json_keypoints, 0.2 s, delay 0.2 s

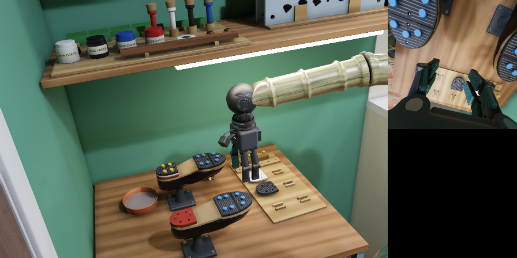R 639 120 166, -1 0 -100, 100 1 -1, 66. Base. Camera -200 464 792, 86 -20 -46, -28 -96 -10
{"arm": {"points": [639.8, 120.0, 285.8, 596.0, 119.4, 166.1, 682.1, 120.2, 165.5]}, "base": [0.0, 0.0, 0.000]}

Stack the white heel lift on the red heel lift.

{"arm": {"points": [706.7, 55.2, 241.4, 663.5, 53.5, 121.5, 749.7, 55.3, 121.4]}, "base": [0.2, 0.0, 0.000]}
